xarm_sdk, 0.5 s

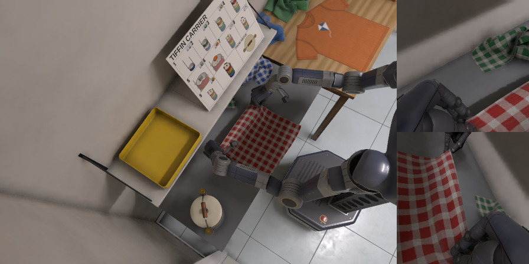R 555 -33 69, 0 -1 -100, 65 76 -1, 0, tips 15 40 125, 25 48 125, 7 53 127, -10 43 56, -22 42 51. L 606 269 66, -6 -34 -94, -99 17 0, 0, tips 16 -40 125, 25 -49 125, 8 -48 125, -10 -43 56, -22 -42 51. Base. Camera 296 580 1484, 29 -21 -93, -82 -56 -13
right.set_servo_cartesian([554.7, -33.1, 68.8, -179.6, 0.3, 139.7])
right.set_gripper_position(0)
right.move_thumb(14.8, 40.5, 125.1)
right.move_index(25.1, 47.9, 125.0)
right.move_middle(6.7, 52.5, 126.6)
right.move_ring(-9.9, 42.6, 55.7)
right.move_little(-21.7, 41.6, 51.1)
left.set_servo_cartesian([606.3, 268.8, 66.4, 179.7, -20.3, -99.8])
left.set_gripper_position(0)
left.move_thumb(15.5, -40.3, 125.1)
left.move_index(24.7, -48.9, 125.1)
left.move_middle(7.8, -47.7, 125.5)
left.move_ring(-9.8, -43.3, 55.6)
left.move_little(-21.8, -42.0, 50.7)
base.move(0.0, 0.0, 0.0)

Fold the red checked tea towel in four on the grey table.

right.set_servo_cartesian([558.8, -35.1, 51.7, -179.8, 0.6, 144.1])
right.set_gripper_position(2)
right.move_thumb(18.0, 65.3, 114.7)
right.move_index(20.4, 37.4, 120.8)
right.move_middle(5.0, 39.9, 120.2)
right.move_ring(-10.1, 42.1, 55.7)
right.move_little(-21.3, 41.6, 51.2)
left.set_servo_cartesian([613.9, 269.5, 51.9, 179.7, -20.4, -99.7])
left.move_thumb(17.6, -65.0, 114.3)
left.move_index(20.1, -37.8, 120.5)
left.move_middle(4.7, -37.1, 119.5)
left.move_ring(-9.9, -43.6, 55.4)
left.move_little(-21.4, -42.0, 50.7)
base.move(-0.1, 0.0, 0.0)
